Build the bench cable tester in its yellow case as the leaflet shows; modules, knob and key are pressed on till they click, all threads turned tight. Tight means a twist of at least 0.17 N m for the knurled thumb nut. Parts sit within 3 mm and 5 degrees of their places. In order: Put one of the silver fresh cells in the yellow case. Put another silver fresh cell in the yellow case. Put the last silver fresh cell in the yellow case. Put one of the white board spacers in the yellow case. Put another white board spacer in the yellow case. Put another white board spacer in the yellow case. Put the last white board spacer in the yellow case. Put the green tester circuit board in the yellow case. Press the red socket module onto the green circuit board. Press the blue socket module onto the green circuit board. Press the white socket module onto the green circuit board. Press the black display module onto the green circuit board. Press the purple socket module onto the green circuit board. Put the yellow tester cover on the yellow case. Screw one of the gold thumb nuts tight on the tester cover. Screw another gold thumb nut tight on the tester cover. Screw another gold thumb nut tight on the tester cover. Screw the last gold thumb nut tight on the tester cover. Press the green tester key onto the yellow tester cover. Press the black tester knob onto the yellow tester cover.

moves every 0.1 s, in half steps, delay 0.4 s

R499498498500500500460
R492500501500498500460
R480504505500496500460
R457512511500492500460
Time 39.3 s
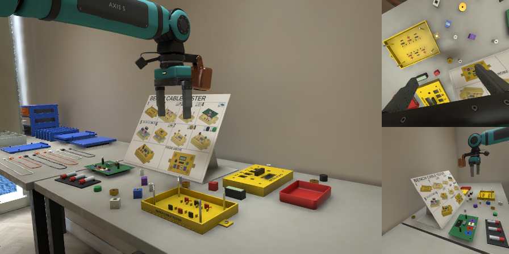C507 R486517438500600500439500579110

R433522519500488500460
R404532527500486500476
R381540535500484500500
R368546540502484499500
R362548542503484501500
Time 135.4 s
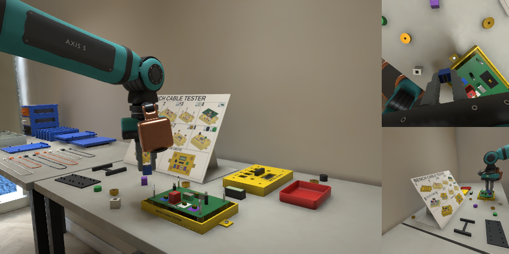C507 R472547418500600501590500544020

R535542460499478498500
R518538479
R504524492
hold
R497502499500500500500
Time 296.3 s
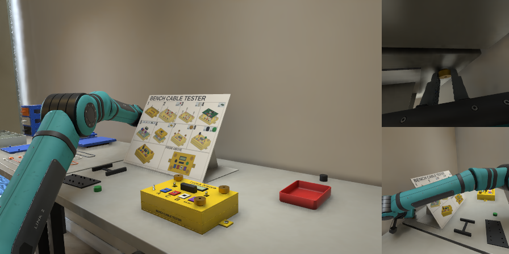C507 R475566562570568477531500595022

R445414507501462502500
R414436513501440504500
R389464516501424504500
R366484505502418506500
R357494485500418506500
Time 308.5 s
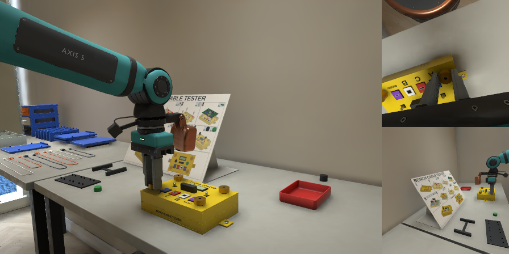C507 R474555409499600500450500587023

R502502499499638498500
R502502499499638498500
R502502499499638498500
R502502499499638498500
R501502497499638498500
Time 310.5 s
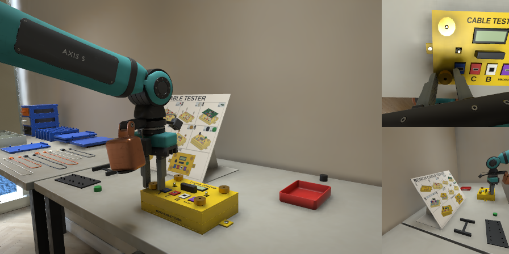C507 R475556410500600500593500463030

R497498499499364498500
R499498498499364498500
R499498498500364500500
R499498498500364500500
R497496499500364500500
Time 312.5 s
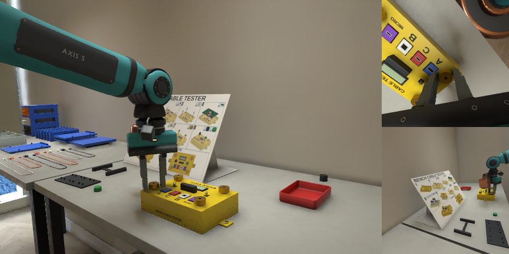C507 R475555410500600500411500454030

R500498500500364500500
R500498500498364501500
R500498500498364501500
R497498499500384500500
R497498499500426500500
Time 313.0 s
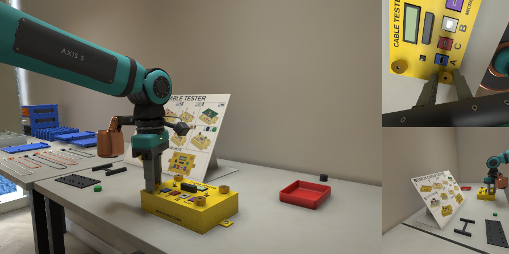C507 R475556409500600501492501400030

hold
R499498498
hold
R499498498500500500500
hold
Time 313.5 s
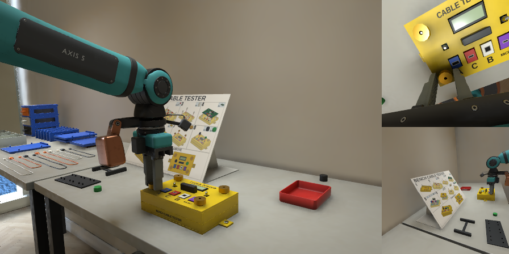C507 R475555410500600500560500420030

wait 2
R497498499500516500485
R497498499500538500500
R499498498500576500500
R499498498500606500500
R499498498500628500500
R497498499500634500500
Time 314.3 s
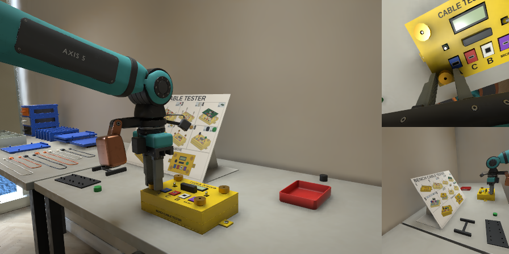C507 R475556410500600500554500416022

R497498499500636500500
R498498501500636500500
R498498501500638500500
R498498501500638500500
R498498501500636500500
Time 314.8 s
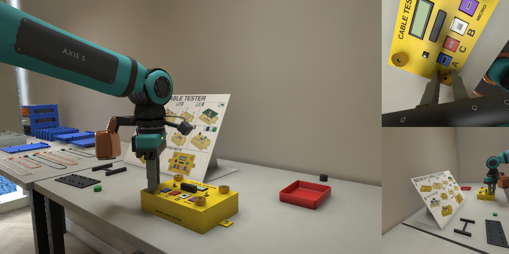C507 R475556409500600500470500405022

R500498500500636500500
R500498500500636500500
R500498500500638500500
R500498500500638500500
R501498502499636498500
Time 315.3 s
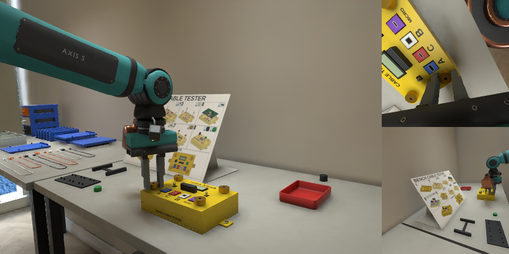C507 R475556409500600500401500484022

R501498502499636498500
R501498502499636498500
R500498500499638498500
R500498500499638498500
R502498499499636498500
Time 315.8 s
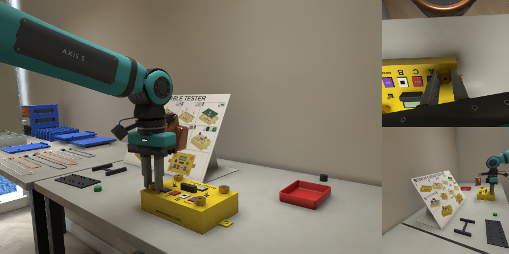C507 R474556409499600500427500568022

R502498499499636498500
R502498499499636498500
R502498499499638498500
R502498499499636498500
R502498499500636500500
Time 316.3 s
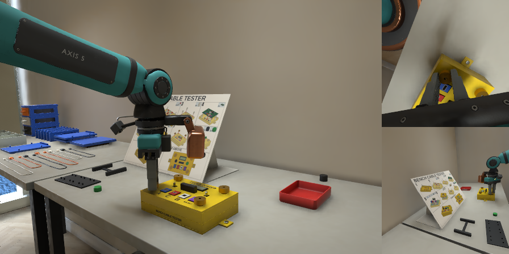C507 R474556409499600500519500598022

R502498499500636500500
R501498497498638501500
R499498498498638501500
R499498498500636500500
R499498498500616500500
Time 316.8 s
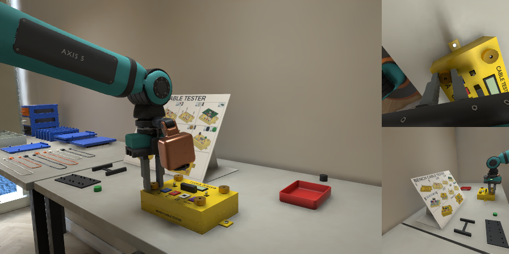C507 R474556410500600501596500526022

R499498498500574500500
hold
hold
hold
hold
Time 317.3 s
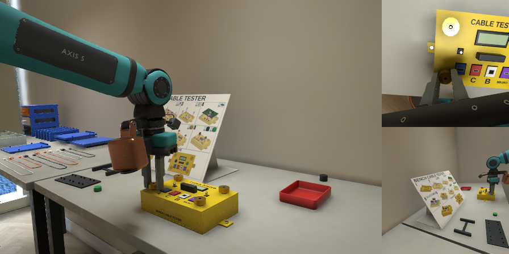C507 R475556410500600500585500447022

R499498498500484500510
R499498498500462500509
R499498498500424500500
R499498498500394500500
R499498498500374500500
R497498499500366500500
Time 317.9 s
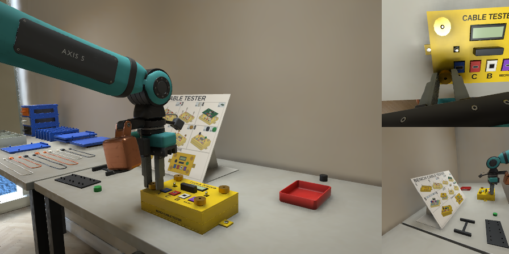C507 R475556410500600500586500450032

R498498501500364500500
R498498501499362498500
R499498498499362498500
R499496498500362500500
R499496498500364500500
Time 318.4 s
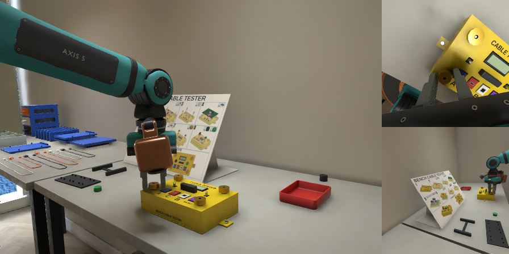C507 R475556409500600500596500528031

R499498498500364500500
R497498499502364499500
R497498499502364499500
R497498499502364499500
R499498498500364500500
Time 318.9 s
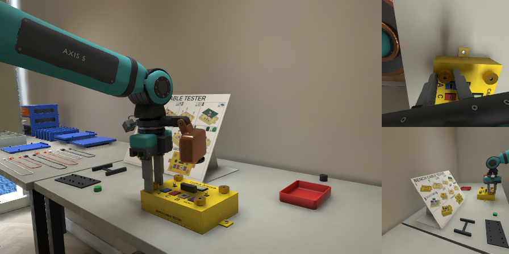C507 R475556410500600499527501596031

R499498498500364500500
R499498498500364500500
R499498498500362500500
R499498498500362500500
R500498500500362500500
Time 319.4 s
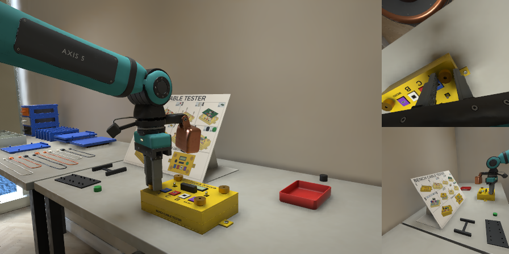C507 R475556410500600500433500574031

R500498500500364500500
R497498499500364500500
R497498499500364500500
R497498499500364500500
R500498500498364501500
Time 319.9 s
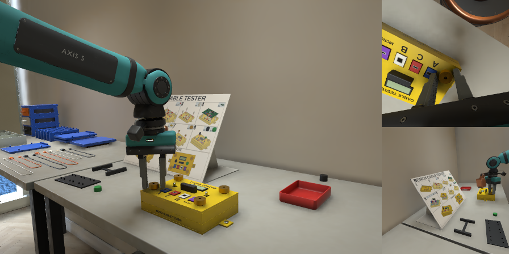C507 R475556410501600500402500482031

R499498498498364501500
R499498498498364501500
R499496498500364500500
R499496498500362500500
R500498500500382500500
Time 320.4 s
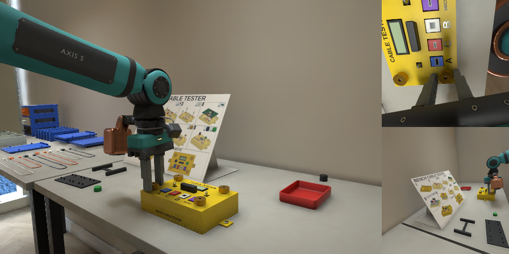C507 R475556410501600500462500407031

R497498499500426500500
R497498499500468500500
R497498499
hold
hold
